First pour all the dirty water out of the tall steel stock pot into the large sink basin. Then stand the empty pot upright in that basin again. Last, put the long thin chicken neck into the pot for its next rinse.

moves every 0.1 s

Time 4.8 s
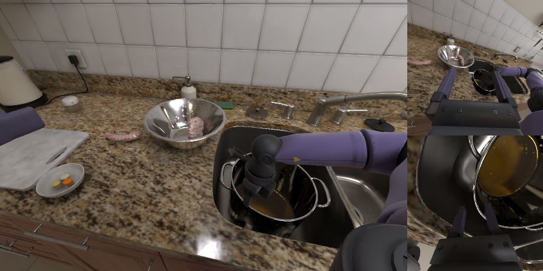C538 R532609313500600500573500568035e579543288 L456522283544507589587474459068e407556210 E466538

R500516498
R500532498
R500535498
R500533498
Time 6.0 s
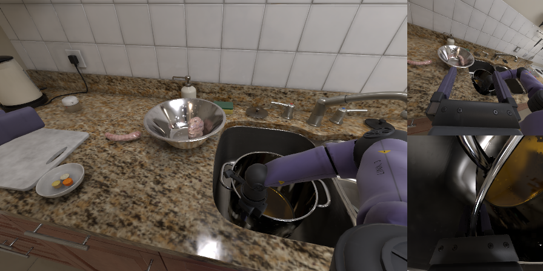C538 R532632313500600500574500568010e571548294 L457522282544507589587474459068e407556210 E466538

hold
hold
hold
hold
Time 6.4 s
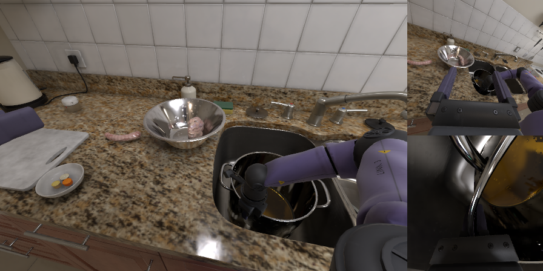C538 R532632313501600500574500567006e571548294 L456522282544507589587474459068e407556209 E466538

hold
R493494504499503502500
R488489511497507504500
R486485515497509505500
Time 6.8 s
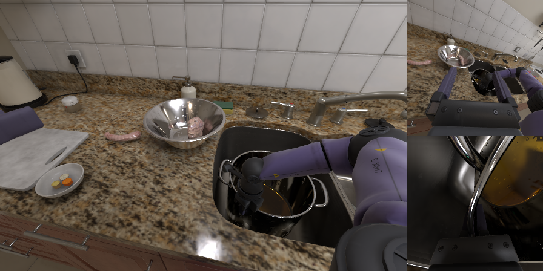C538 R530630315499600498578502563006e570548295 L456522282544507589587474459068e406556209 E466538

R487484516497509506500
R489478517497510507500
R490477518498511507500
R492479519498511507500
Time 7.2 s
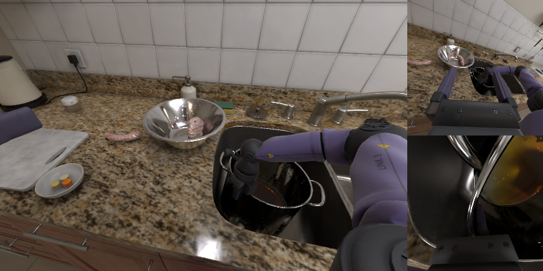C539 R525622324488599493587514546006e569547296 L456522282544507589587474459068e406556209 E466538

R495481520498511507500
R497480522499512507500
R499480522499512507500
R503479523499513508500
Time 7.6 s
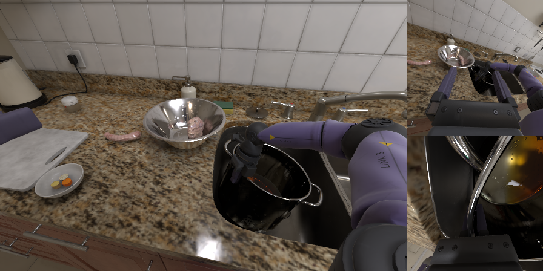C539 R525615334476597492592526528006e568546297 L456522282544507589587474459068e406556208 E466538

R507478523499514508500
R510476522499514509500
R513475521499514510500
R515475518500514511500
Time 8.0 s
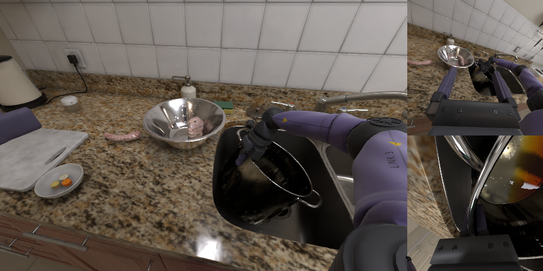C539 R529607344461592495591540509006e569545296 L456522282544507589587474459068e406556208 E466538

R517476515501514511500
R518475510501513510500
R517474506501512509500
R516472501502511508500
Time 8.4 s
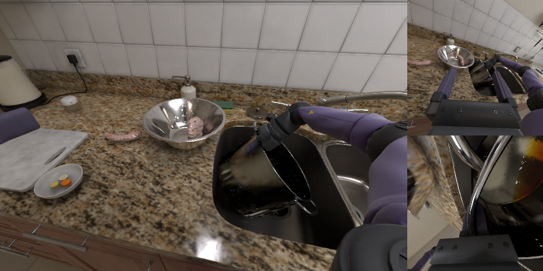C539 R536598349440580506579561491006e573544292 L456522282544507589587474459068e406556207 E466538

R515468496502510509500
R512467492502509510500
R509469489503509511500
R507470487504509512500
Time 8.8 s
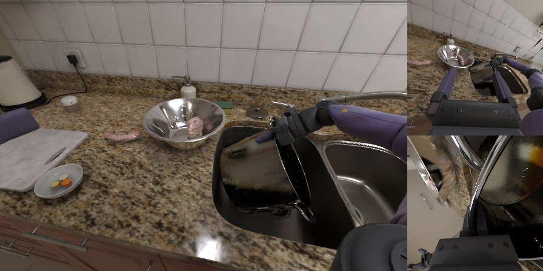C539 R541585346426564522561577482006e581541282 L456522282544507589587474459068e406556207 E466538

R506470485505509513500
R507471484505509514500
R508474483506508515500
R509478485506507515500
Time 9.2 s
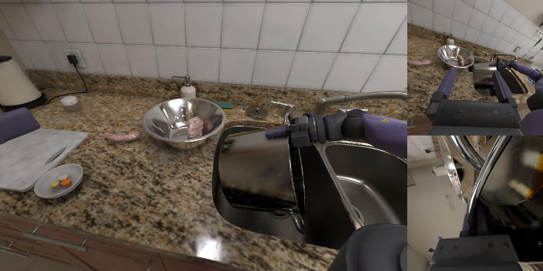C539 R544575340418543538539590482006e588539269 L456522282544507589587474459068e406556208 E466538

R511482487505506512500
R511486489505505510500
R511489491505504509500e503510488
R511490492505503509500e501513492 Le501502506
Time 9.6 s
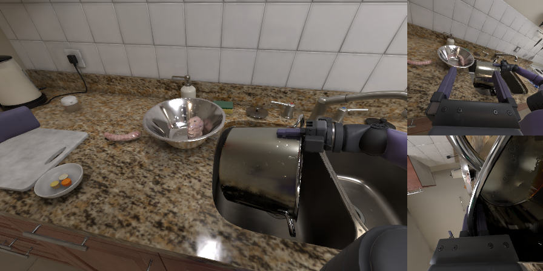C539 R549571337416527547523596487006e591541260 L456522282544507589587474459068e406555208 E466538

R511491493505503509500
R510491494506503509500
R510492494506503509500
R510493493506503510500
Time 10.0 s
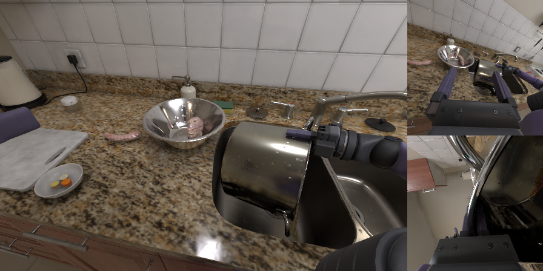C539 R554570335416514553512599492006e591546256 L456522282544507589587474459068e406556208 E466538

R509493494507503510500
R509492494507502511500
R508492494508502512500
R507492494508502511500
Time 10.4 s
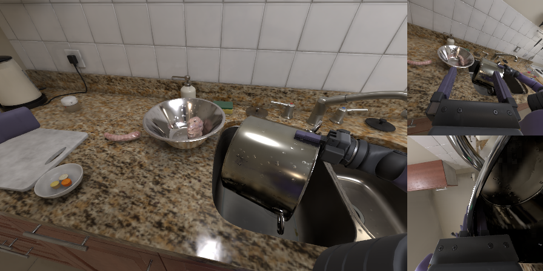C539 R558569333417499556499600500006e591551253 L456522282544507589587474459068e406556208 E466538

R507492494508502511500
R508493494508502512500
R507493494509502512500
R506494494509501512500
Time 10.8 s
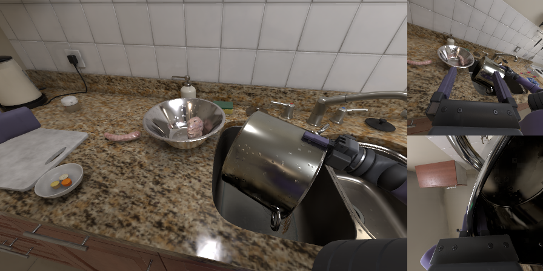C539 R562568331420485558488599509007e590556251 L456522282544507589587474459068e406556209 E466538

R506494494509501512500
R506494493509501512500
R506494493508501511500
R503494496506501508500
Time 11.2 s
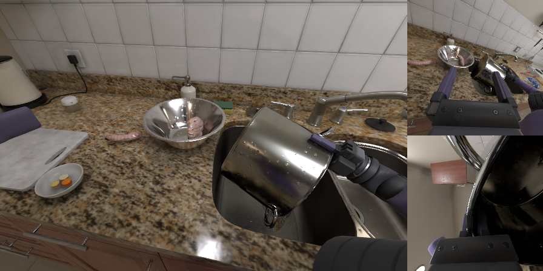C539 R565568329423472557477596517008e588561251 L456522282544507589587474459068e406556209 E466538

hold
hold
hold
R499494497
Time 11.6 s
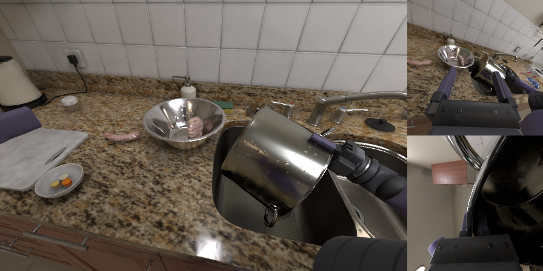C539 R565568330423472557477596516008e588561251 L456522282544507589587474459068e406556209 E466538

hold
R498494499505500506500
R495495504502498502500
R491494508498496496500
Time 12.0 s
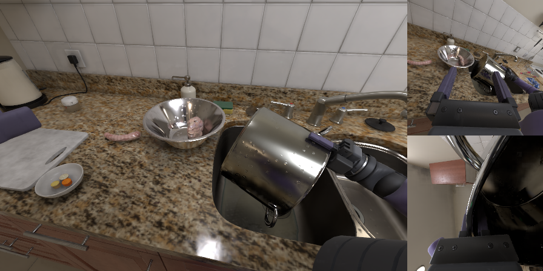C538 R564568332421476556480597514008e588561253 L456522282544507589587474459068e406556209 E466538

R489493510495496492500
R489493511495496491500
R489492510495496491500
R488491509495496490500
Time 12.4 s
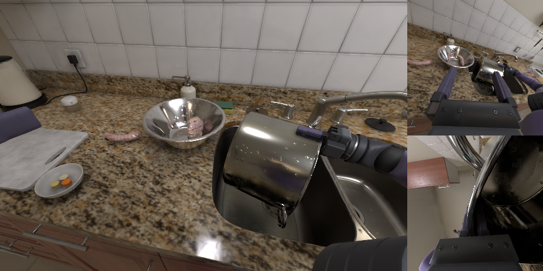C539 R559567337414501552501600499006e590552258 L456522282544507589587474459068e406556209 E466538

R488492508495496489500
R488493508495497489500
R487493507495497489500
R486494506495497490500
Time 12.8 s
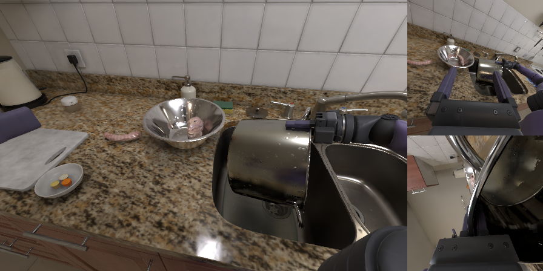C539 R555567341415526545523596488006e590543264 L456522282544507589587474459068e406556209 E466538

R486497505495497490500
R486499505496498489500
R486503504496497488500
R486507503495497487500
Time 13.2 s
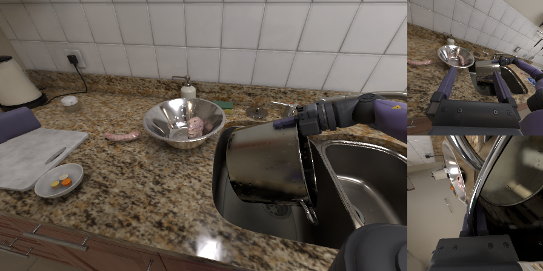C539 R548570344423553536548585477006e588538270 L456522282544507589587474459068e406556209 E466538

R485513503495498487500
R485517502495498486500
R485521500494498485500
R485526500493498484500
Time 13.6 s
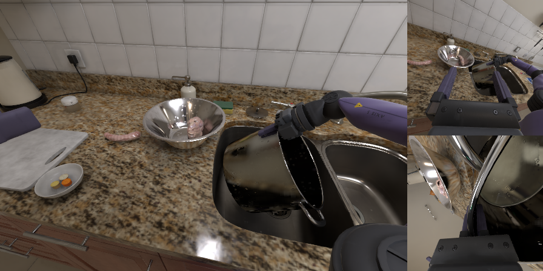C539 R541579346434569529564572472006e585537277 L456522282544507589587474459068e406556208 E466538

R486529499493498482500
R487531498493498482500
R488533497493499481500
R489534496493499481500
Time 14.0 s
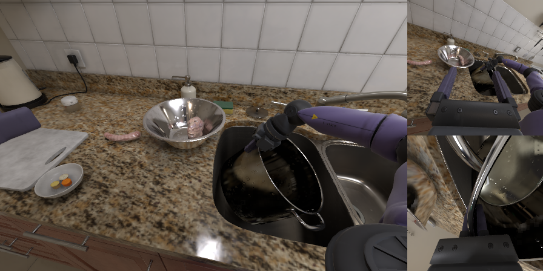C539 R535595347454586519580550467006e579541286 L456522282544507589587474459068e406556208 E466538

R489534495493499482500e476516526
R490534494493499481500e472515527
R492531493493498481500e470514525
R495527492493498481500e469515523
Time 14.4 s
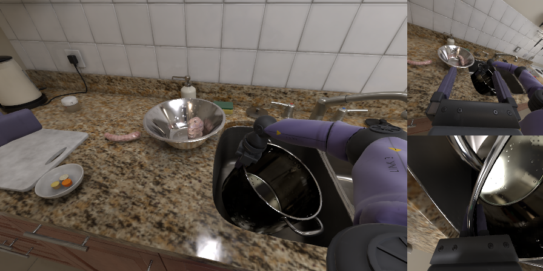C539 R529615345479597509591523465006e569548295 L456523282544507589587474459068e407556208 E466538

R497526491493499482500e469515520
R498523491494499484500e470515517
R499520492495499487500e473514514 L500499498
R500518493496499490500e475513511
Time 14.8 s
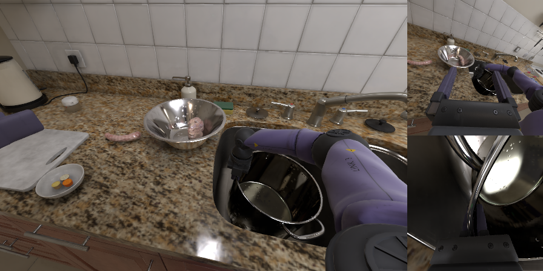C539 R528627343498600501594502465006e560554301 L456523282544507589587474459068e407556209 E466538

R500515495497499493500e479512508
R500512496e484510506
R501505497500500499500e491506504
R504501497e496504503
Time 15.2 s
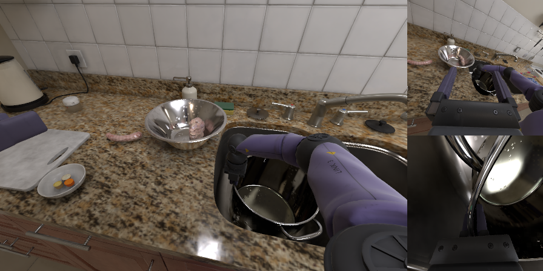C538 R528632343504600499594496466006e555557303 L457523282544507589587474459068e408557209 E466538

Re496503502
hold
hold
R504503498499500499528
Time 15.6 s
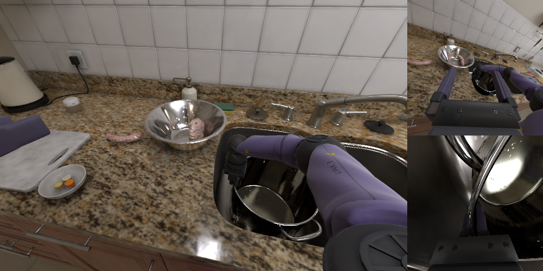C538 R527633343504600499594496466006e555558303 L457524282544507589587474459068e408557209 E466538

hold
hold
hold
R506501497
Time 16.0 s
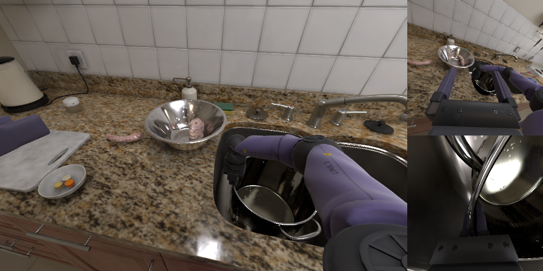C538 R527633343505600499594495466006e553558303 L457524282544507589587474459068e408557209 E466538

hold
hold
R503500498
R500499499500500501500
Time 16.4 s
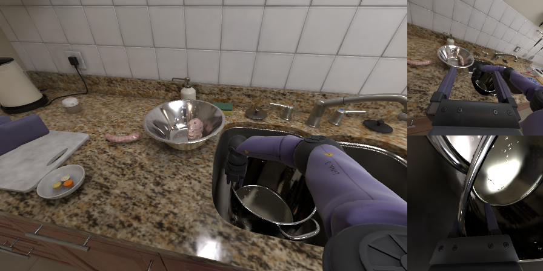C538 R528634343505600499594495466034e553559303 L457524282544507589587474459068e407557209 E466538

hold
R498496498
R499482498
R501466498 L501499498
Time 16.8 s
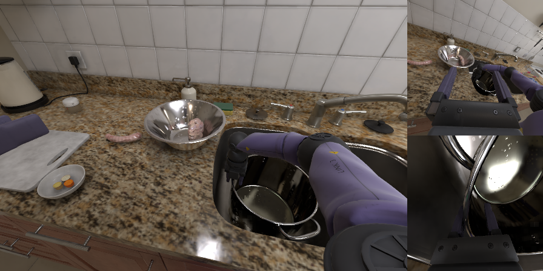C538 R528628343504600499594495466034e555557303 L456524283544507589587474459068e407557209 E466538

R501456498
R500451498501498500500
R500452497503493498500
R500455496506488497500
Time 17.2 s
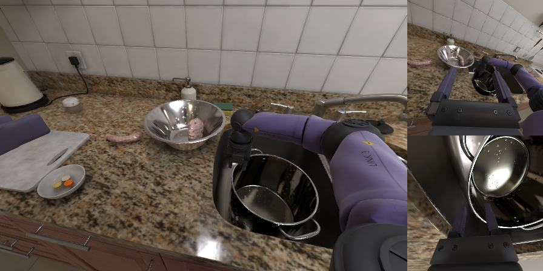C538 R528608343506600503596495472034e562548301 L457524283544507589587474459068e407557209 E466538

R499461496507485496500
R499466496508484496500
R498469495508484496500
R498469494508484496500
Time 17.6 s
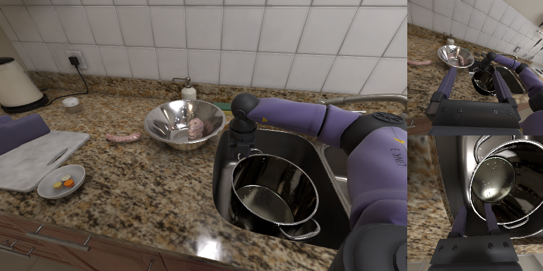C538 R527593341509598517600491496034e567544299 L457524283544507589587474459068e407557209 E466538

R497470494508484496500
R495472494508484496500
R494474494508484496500
R493475494508484496500
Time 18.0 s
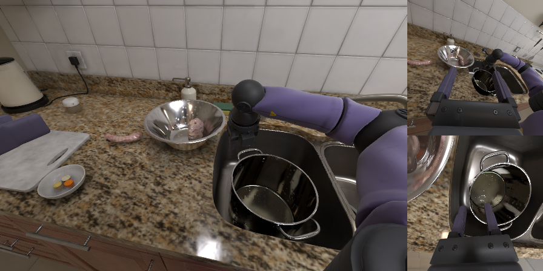C538 R525581339509594532597484519034e569541297 L457524283544507589587474459068e407557209 E466538

R492476494507484496500
R491477494508484496500
R490479494508484497500
R489480494508485497500
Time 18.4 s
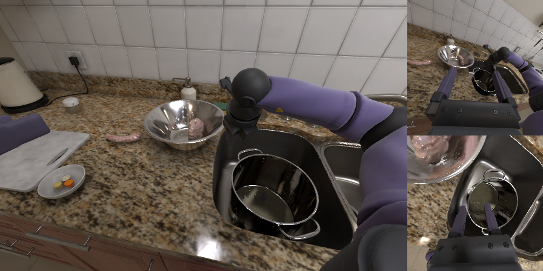C538 R521571337505589545589475540034e570539296 L456524283544507589587474459068e407557209 E466538

R487481494508485496500
R485482495508484496500
R483483496508484496500
R481483497508484497500
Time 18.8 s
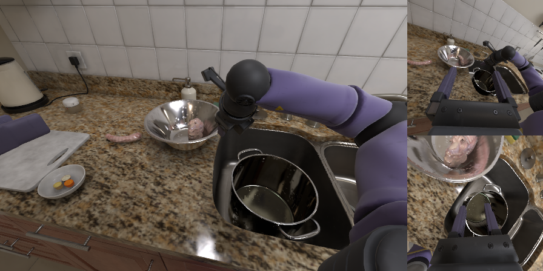C538 R514564336499583555577465554034e568538298 L456524283544507589587474459068e407557209 E466538

R480485497508484497500e491494506 Le500502501
R478486498508485497500
R476487499508485497500
R474489500508484496500
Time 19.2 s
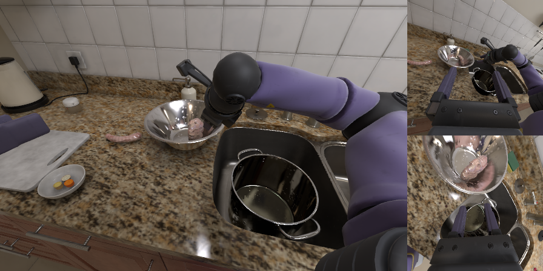C538 R503558336487576564557453567034e564536300 L456524283544507589587474459068e407557209 E466538

R473489501508484496500
R471490502508484497500
R468491504508484497500
R465492506508484497500
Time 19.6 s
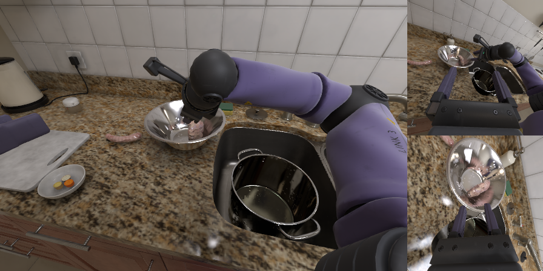C538 R489554338475569568537442572034e556535304 L457524283544507589587474459068e407557209 E466538

R463493507508484497500
R461494508508484497500
R459495511509484497500
R456496513509484497500
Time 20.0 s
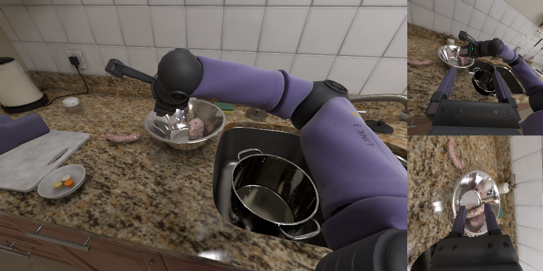C538 R471551343462562569515431571034e545534308 L457524283544507589587474459068e407557209 E466538

R454498514508484497500e468497504
R453498516508485497500e467497502
R455498517508486498500e464502501
R457500516507487498500
